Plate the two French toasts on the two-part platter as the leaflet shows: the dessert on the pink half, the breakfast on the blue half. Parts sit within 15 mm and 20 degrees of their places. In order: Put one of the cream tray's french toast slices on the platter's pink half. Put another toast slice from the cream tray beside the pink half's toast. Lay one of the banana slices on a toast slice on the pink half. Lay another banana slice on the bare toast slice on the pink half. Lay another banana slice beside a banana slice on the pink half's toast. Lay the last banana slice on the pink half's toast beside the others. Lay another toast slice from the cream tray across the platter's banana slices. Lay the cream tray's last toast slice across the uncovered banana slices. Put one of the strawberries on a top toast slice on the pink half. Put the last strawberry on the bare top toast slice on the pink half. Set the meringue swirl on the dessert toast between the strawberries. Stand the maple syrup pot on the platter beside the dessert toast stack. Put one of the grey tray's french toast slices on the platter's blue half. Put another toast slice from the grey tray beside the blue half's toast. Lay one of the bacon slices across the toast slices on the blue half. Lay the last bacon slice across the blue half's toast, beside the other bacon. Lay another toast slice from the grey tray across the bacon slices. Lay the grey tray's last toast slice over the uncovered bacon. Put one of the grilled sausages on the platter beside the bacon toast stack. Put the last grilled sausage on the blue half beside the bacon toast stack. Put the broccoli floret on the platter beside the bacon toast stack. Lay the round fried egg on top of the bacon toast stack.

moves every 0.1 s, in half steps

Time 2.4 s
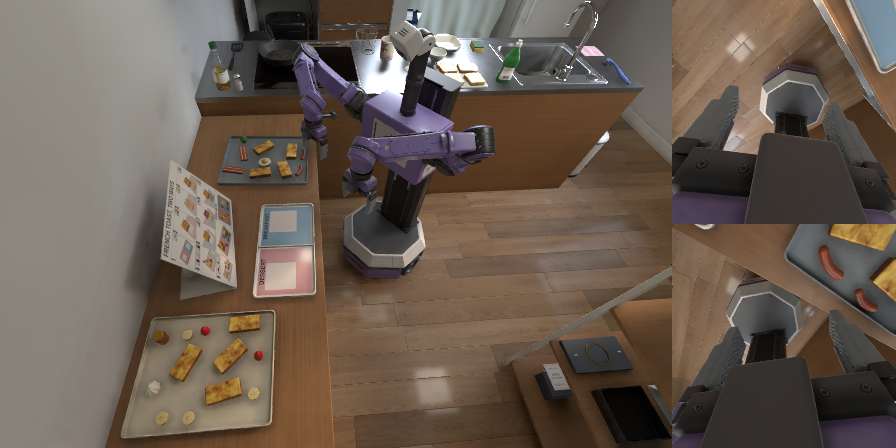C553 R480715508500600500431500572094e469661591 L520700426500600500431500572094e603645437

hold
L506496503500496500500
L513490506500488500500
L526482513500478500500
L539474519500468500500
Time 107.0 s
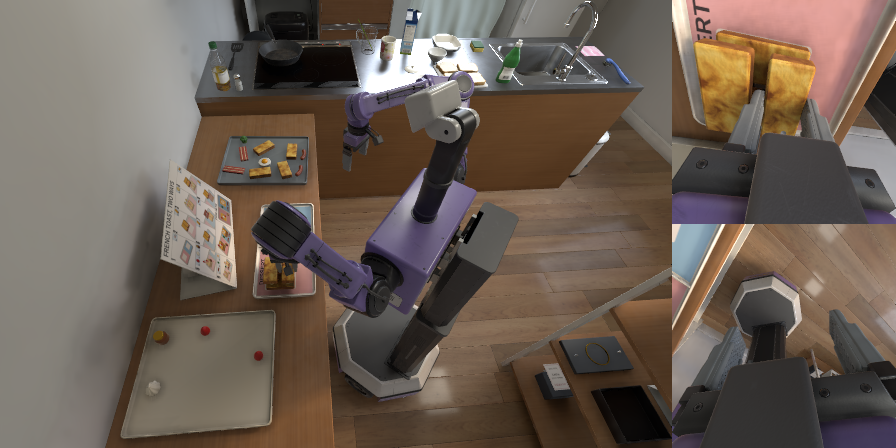C553 R519692468500600500557500582094e598637495 L461745387500600500600500507043e474621341

L502500499500500500510
L502500499500500500509
hold
L500500500
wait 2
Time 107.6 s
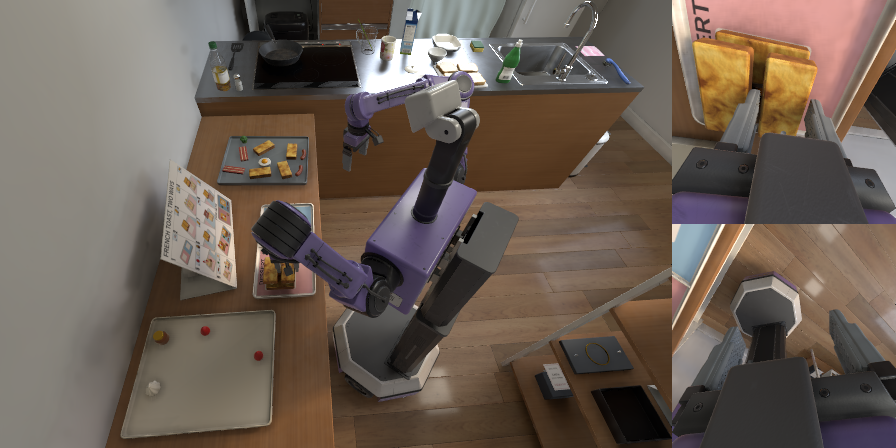C553 R519692468500600500557500582094e598637495 L461745387500600500600500507052e474621341

L500484500
L499468498
L487450489500496500500
L470444476500492500490
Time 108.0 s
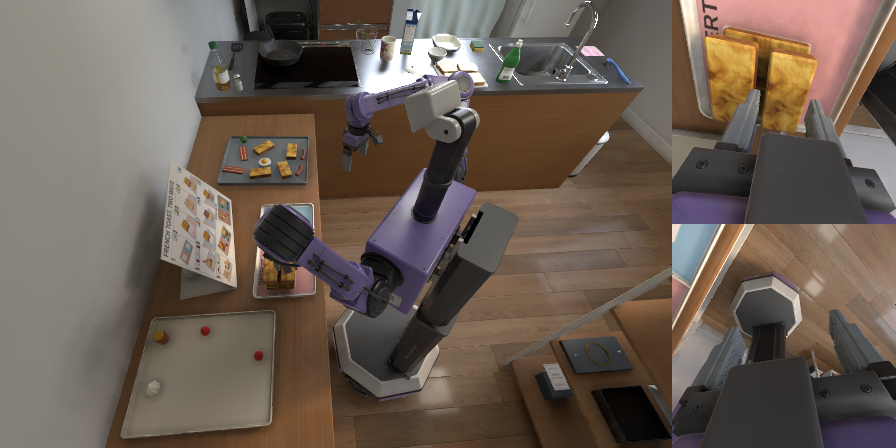C553 R519692468500600500557500582094e598637495 L460740386499600500600501508051e476619337

L444456454499482498500e504498426
L419474436499474498500e493508428
L408494416499468498500e490516434
L408506403500464500500e491516440
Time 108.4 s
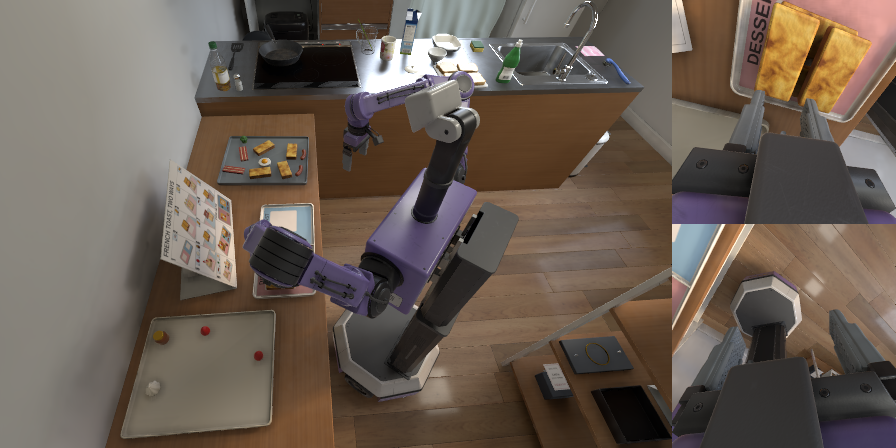C553 R519692468500600500557500582094e598637495 L448735376500600500598499522042e476620325

L420514392498460501500e498514441
L432516382498458501500
L449518375498458501500
L462518370498458501500
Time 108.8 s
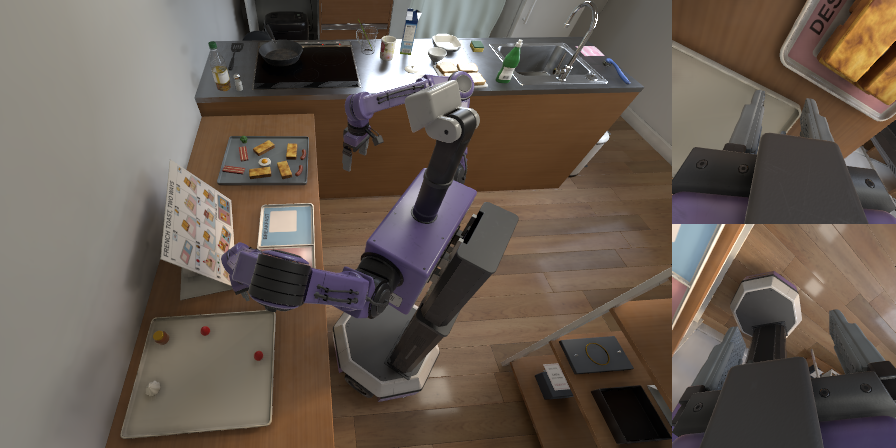C553 R519692468500600500557500582094e598637495 L437738357500600501590499543042e476622315

L484520367498458501500e528494461
L499520365498458501500e534482483
L516518364498460501500e538472506
L527516367498462501500e535468524
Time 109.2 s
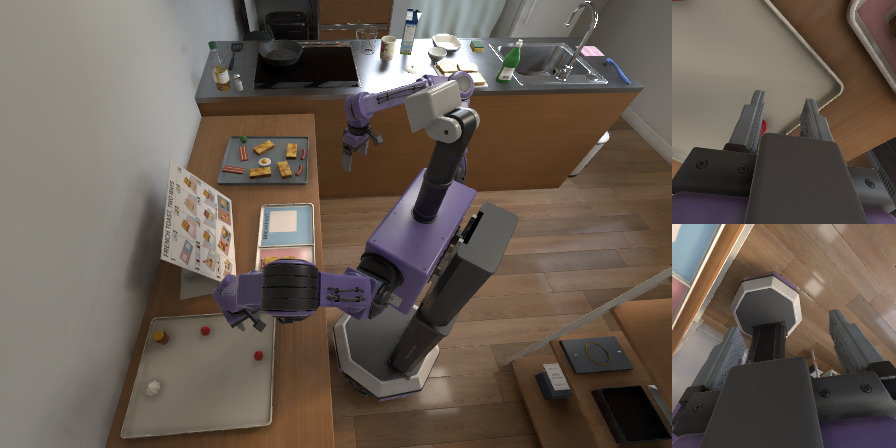C553 R519692468500600500557500582094e598637495 L437741335500600501578499563042e481620310

L535516381498466501500e528472528
L537516396498470501500e518480527
L533522421497478499500e503492521
L525526447497486499500e490500519
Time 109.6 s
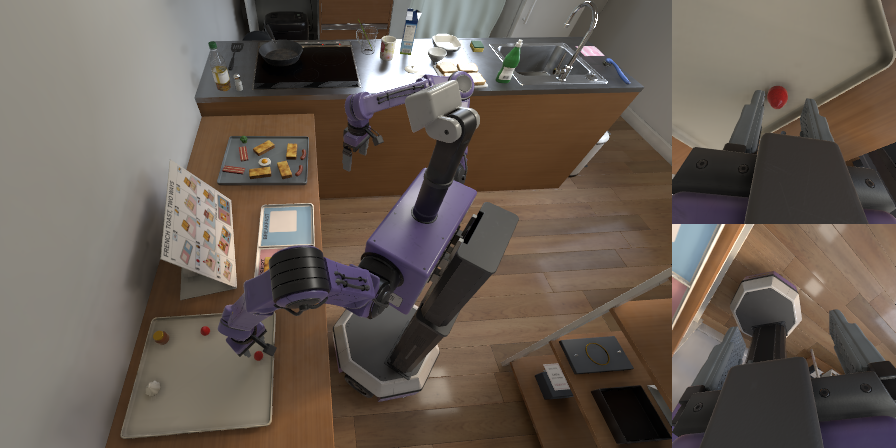C553 R519692468500600500557500582094e598637495 L442744319500600500567500574042e485617314

L515522470497492499500e487504514
Le492502509
hold
hold
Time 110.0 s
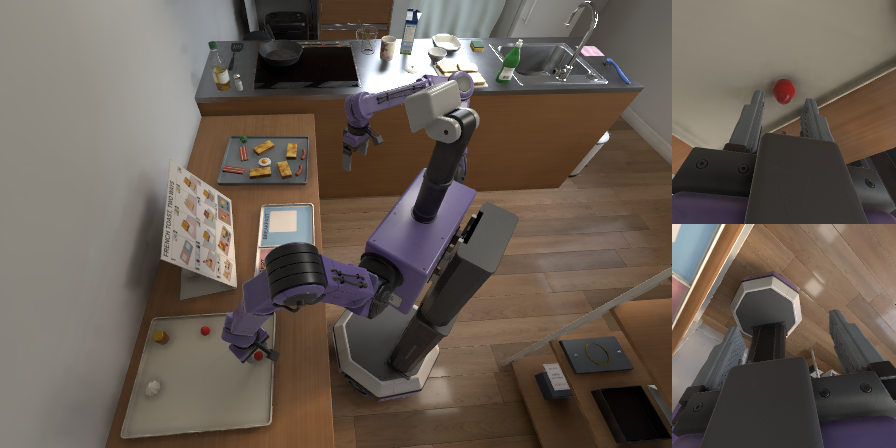C553 R519692468500600500557500582094e598637495 L444746317500600499565500576042e483617315

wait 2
L500502500
L500506500
L499510498501500502500
L499512498
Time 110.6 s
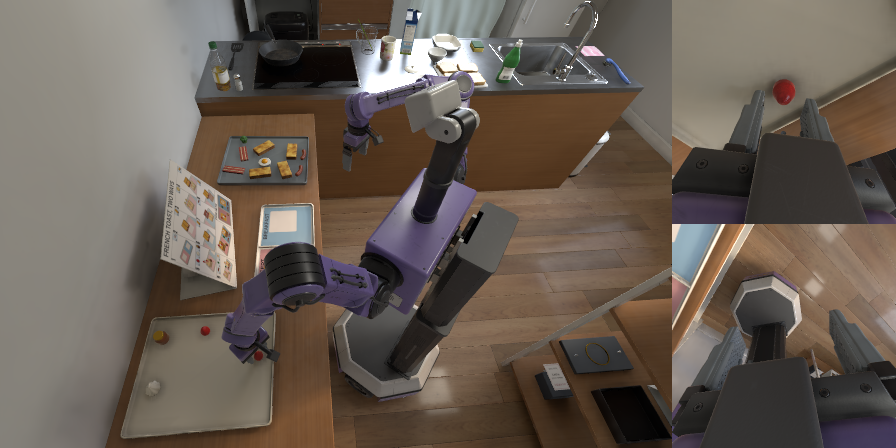C553 R519692468500600500557500582094e598637495 L444747317500600499565500576042e482618316

L499514498
L502514499
L500514500
L500512500
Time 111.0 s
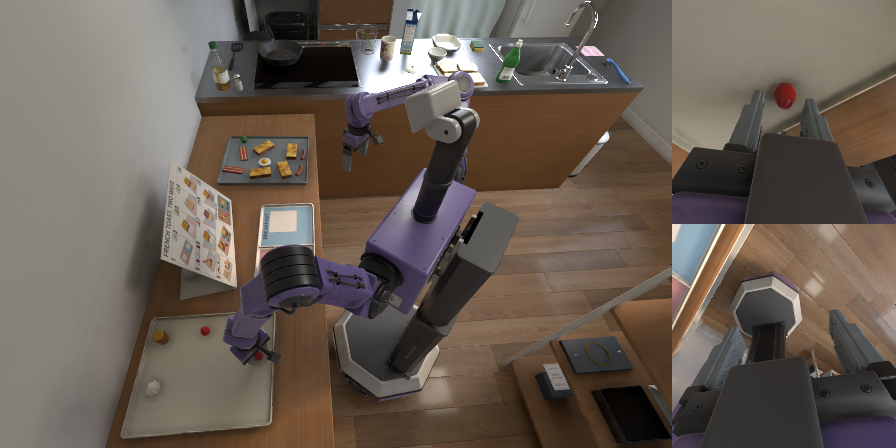C553 R519692468500600500557500582094e598637495 L443749316500600500565500576042e481619315

L500512500
L500512500
L500514500
L500514500
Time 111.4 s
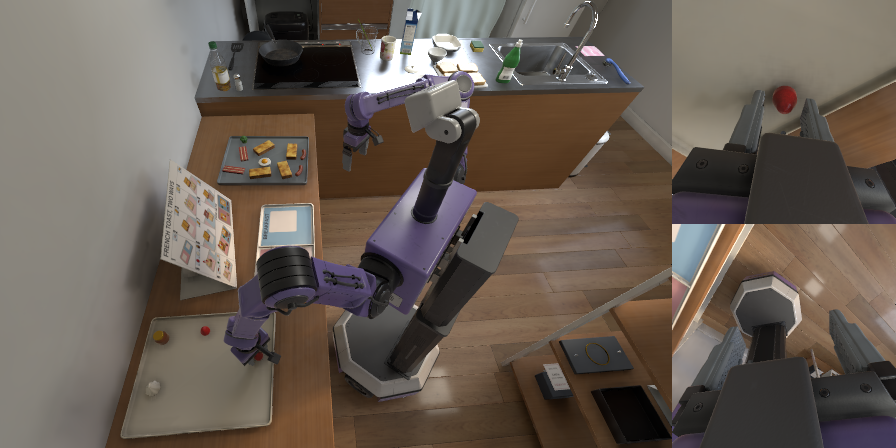C553 R519692468500600500557500582094e598637495 L443752316500600500565500576042e479620315

L500514500502500499497
L500514500
L502514499
L502514499500500500497
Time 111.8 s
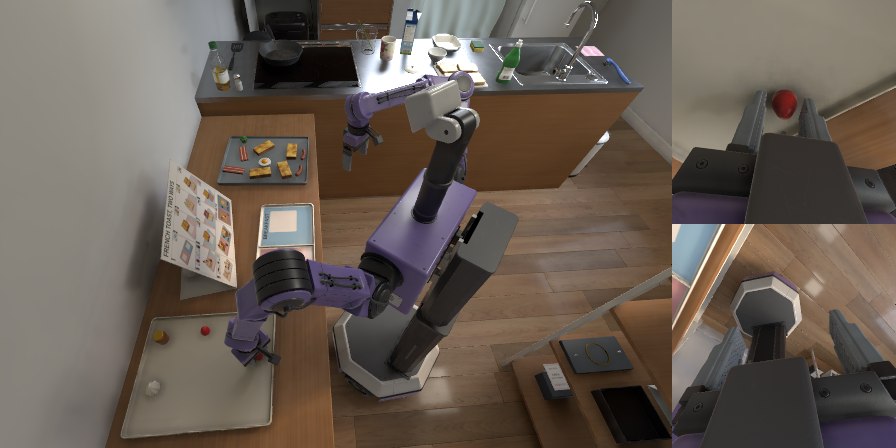C553 R519692468500600500557500582094e598637495 L443754316500600501565500576039e477622315

L500512500
L500512500
L500510500
hold
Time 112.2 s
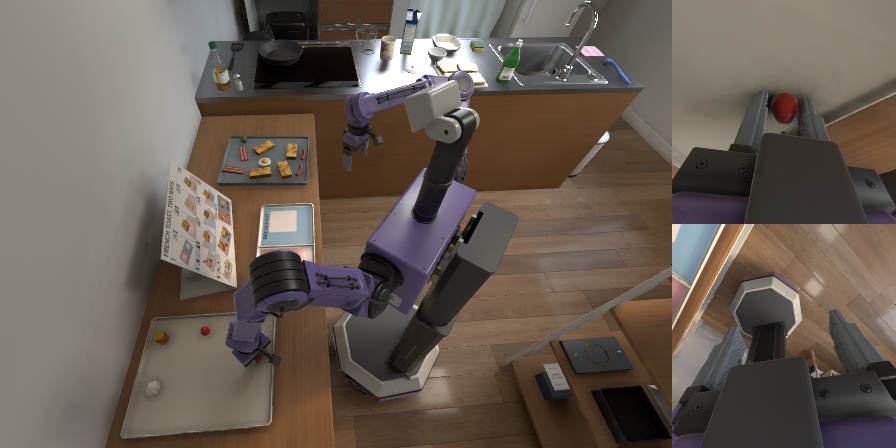C553 R519692468500600500557500582094e598637495 L444756316500600500565500576036e475623315

hold
L500502500500500500497
hold
hold
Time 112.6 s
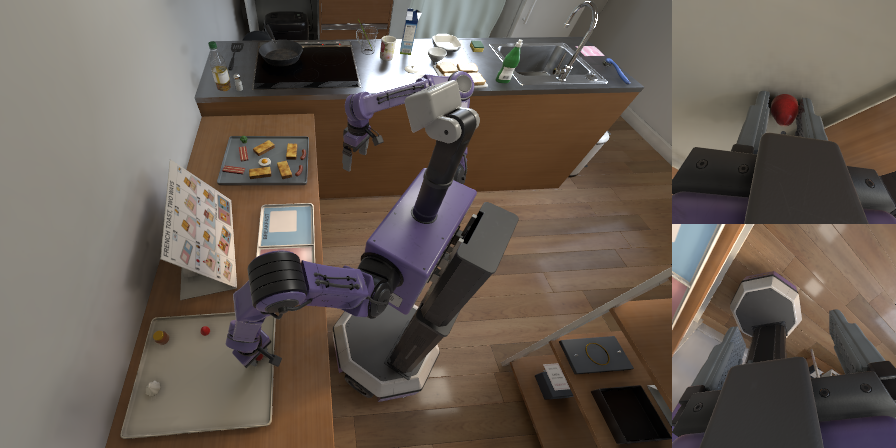C553 R519692468500600500557500582094e598637495 L444757316500600500565500576033e475624315

L500500500500500500497
hold
L501498502500500500497
hold
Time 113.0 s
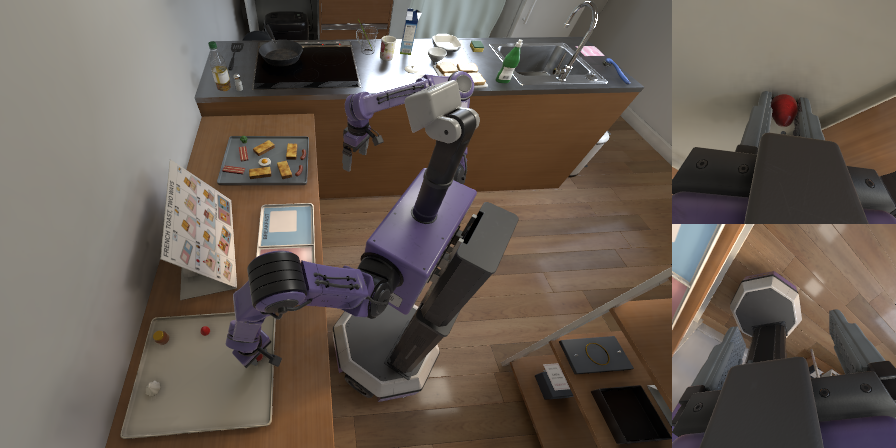C553 R519692468500600500557500582094e598637495 L444757316500600500565500576028e475624315

L500500500500500500497
L500500500
hold
hold
L500482500
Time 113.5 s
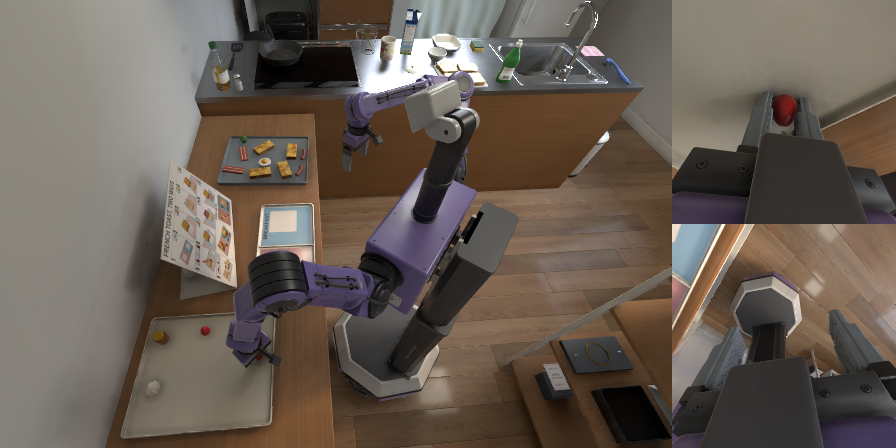C553 R519692468500600500557500582094e598637495 L444756316500600500565500576027e475624315

L498462501498500501500
L496438509498498501500
L492424523498496501500e553456525
L480426558500492500500e540460551
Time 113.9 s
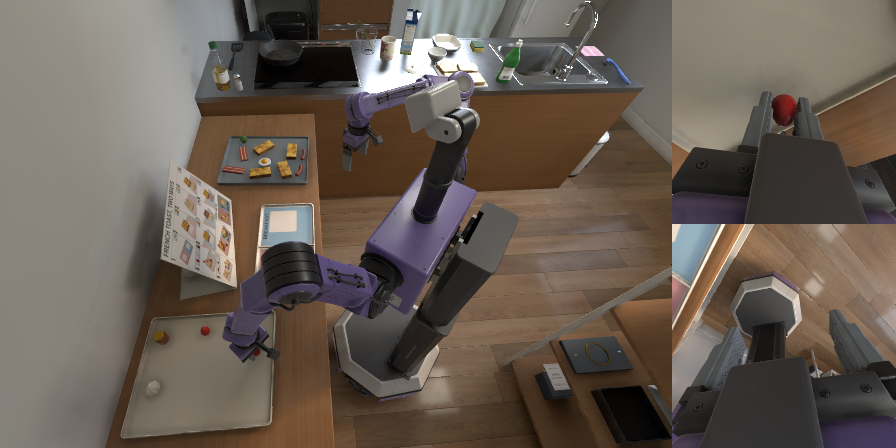C553 R519692468500600500557500582094e598637495 L443747318499600500564501577027e481618317

L469438594500490500500
L469454624502486499500
L481466640502484499500
L502472644502484499500
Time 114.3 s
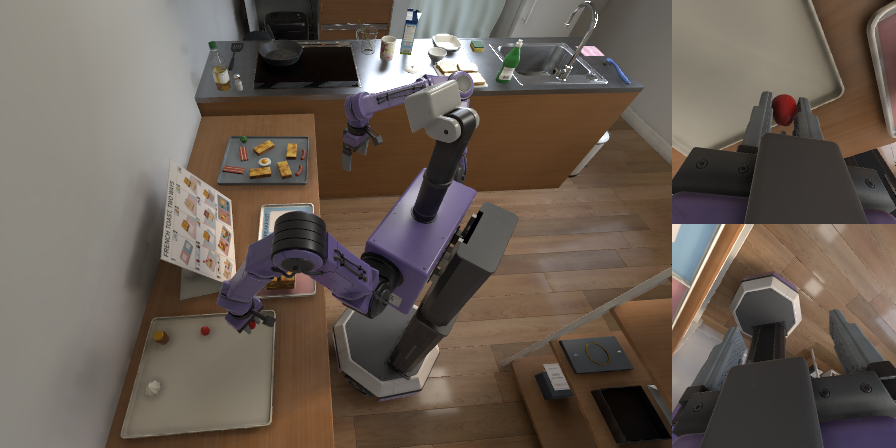C553 R519692468500600500557500582094e598637495 L438739338499600499558501581027e484614329

L519474646500484500500
L531474646500484500500
L537476645502482499500
L535478634502484499500
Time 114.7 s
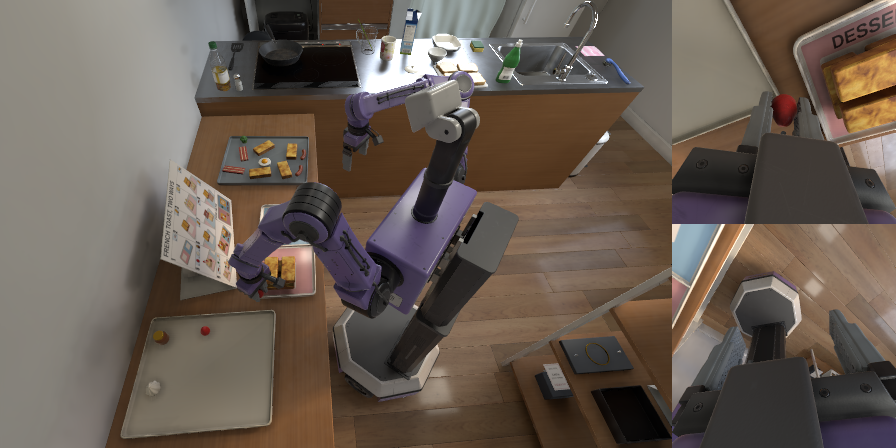C553 R519692468500600500557500582094e598637495 L443735361499600499550501587027e489612344

L530482621502486499500
L521484596502488499500
L514488573
L505492545
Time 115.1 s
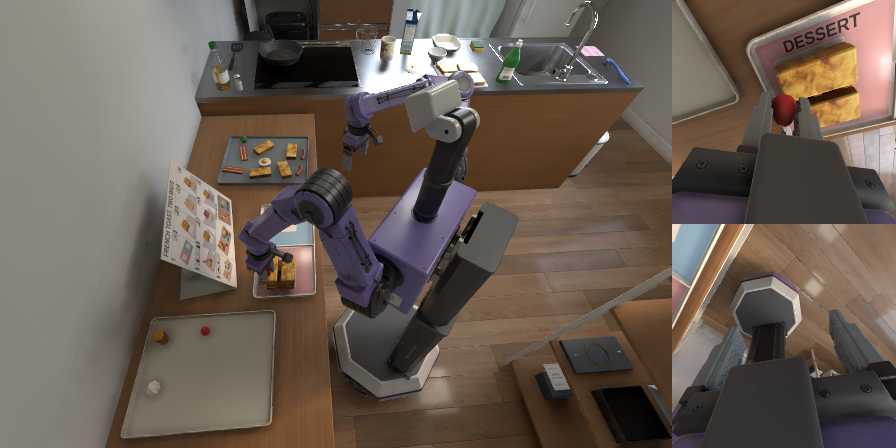C553 R519692468500600500557500582094e598637495 L446732376500600499545501589027e494612353

L502498524502498499500
hold
hold
hold
L502516499502500499500
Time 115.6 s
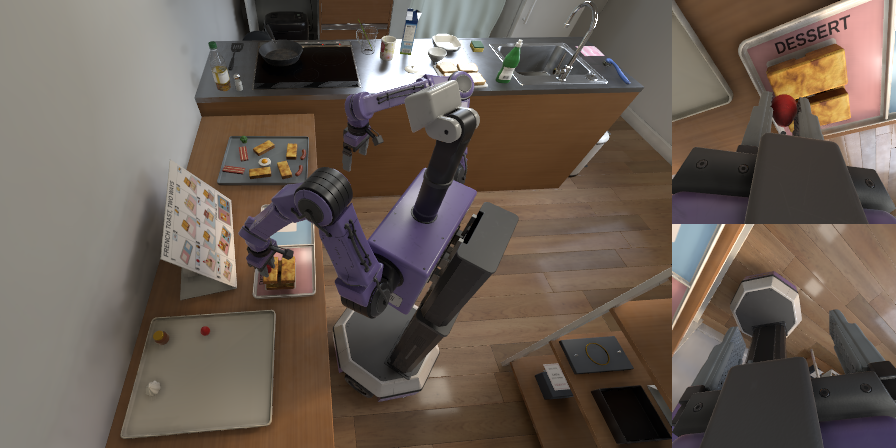C553 R519692468500600500557500582094e598637495 L446732378500600499544501590027e494612354

L502532499
L502544499
L500544500
L500538500501500502500
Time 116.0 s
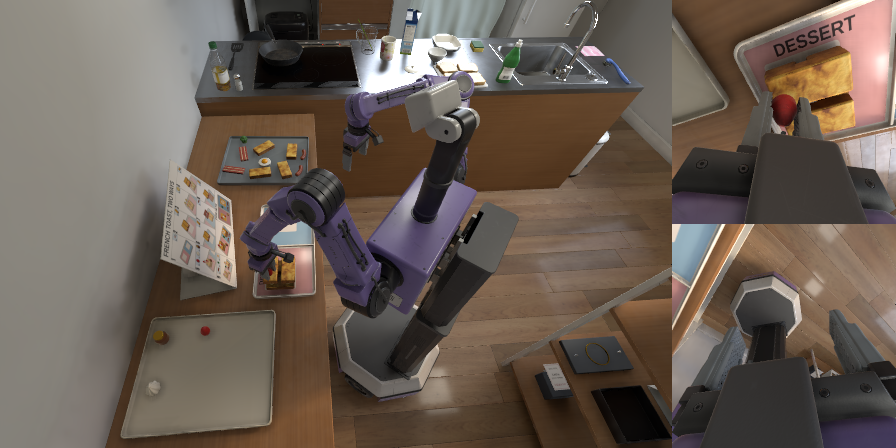C553 R519692468500600500557500582094e598637495 L446738378501600500544500590027e490615356

L500530500
L502520499
L500512500
L500506500
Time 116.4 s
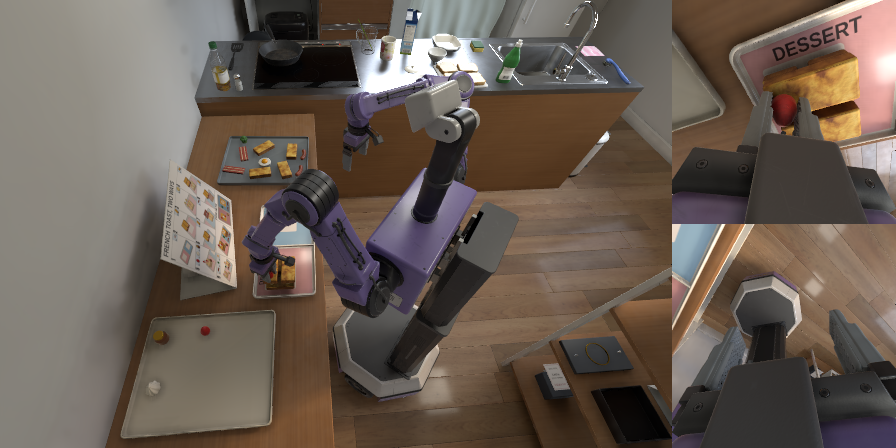C553 R519692468500600500557500582094e598637495 L446742378500600500544500590027e487616357

hold
hold
hold
L500500500500500500510
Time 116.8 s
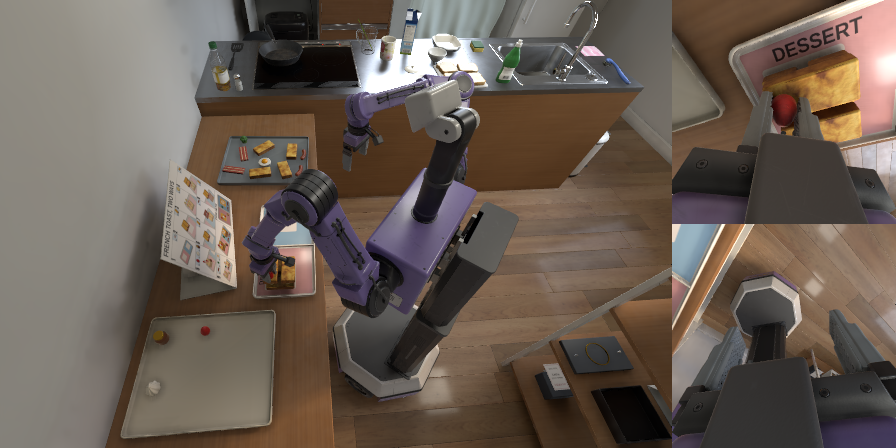C553 R519692468500600500557500582094e598637495 L446742378500600500544500590029e487617357

hold
hold
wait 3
L500484500
L500466500
